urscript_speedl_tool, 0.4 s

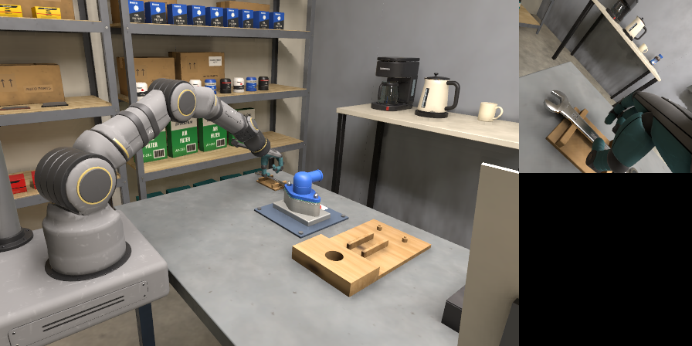R 53 415 1126, 9 99 6, 79 -11 61, 15, tips 14 20 91, 15 58 92, 5 37 62. Base. Camera 1266, 1 34 94, 100 -2 0

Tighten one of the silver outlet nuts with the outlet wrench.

speedl(in_tool([0.000, -0.003, 0.032, 0.00, 0.00, 0.00]), a=5)
rq_move(210)
set_thumb([0.000, 0.000, 0.000])
set_index([0.000, 0.000, 0.000])
set_middle([0.000, 0.000, 0.000])
set_base([0.000, 0.000, 0.000])
